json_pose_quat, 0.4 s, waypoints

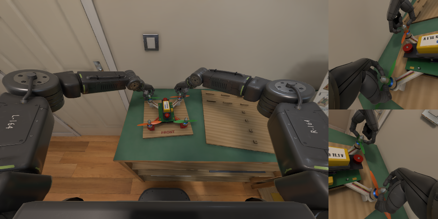R 647 -98 92, -1 -1 -100, 78 62 -2, 12, tips 14 22 90, 15 57 92, 6 36 60, -8 33 53, -18 33 48. L 633 96 90, -1 1 -100, -86 51 2, 11, tips 14 -22 91, 18 -55 92, 5 -36 55, -8 -33 50, -18 -33 45. Base. Head 0 50. Camera 132 0 567, 64 0 -77, 0 -100 0
{"right": {"position": [0.647, -0.098, 0.092], "rotation": [0.002, -0.435, -0.900, 0.009], "gripper": 0.012, "thumb": [0.014, 0.022, 0.090], "index": [0.015, 0.057, 0.092], "middle": [0.006, 0.036, 0.060], "ring": [-0.008, 0.033, 0.053], "little": [-0.018, 0.033, 0.048]}, "left": {"position": [0.633, 0.096, 0.090], "rotation": [0.002, 0.496, -0.868, -0.008], "gripper": 0.011, "thumb": [0.014, -0.022, 0.091], "index": [0.018, -0.055, 0.092], "middle": [0.005, -0.036, 0.055], "ring": [-0.008, -0.033, 0.050], "little": [-0.018, -0.033, 0.045]}, "base": [0.000, 0.000, 0.000], "head": [0.002, 0.871]}

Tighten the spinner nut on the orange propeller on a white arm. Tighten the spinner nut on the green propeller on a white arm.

{"right": {"position": [0.649, -0.097, 0.092], "rotation": [0.001, -0.170, -0.985, -0.002], "thumb": [0.014, 0.022, 0.091], "middle": [0.006, 0.036, 0.061], "ring": [-0.009, 0.033, 0.055], "little": [-0.018, 0.033, 0.049]}, "left": {"rotation": [0.000, 0.835, -0.550, -0.002], "gripper": 0.012, "index": [0.014, -0.057, 0.091], "middle": [0.005, -0.036, 0.061], "ring": [-0.008, -0.033, 0.053], "little": [-0.018, -0.033, 0.046]}}
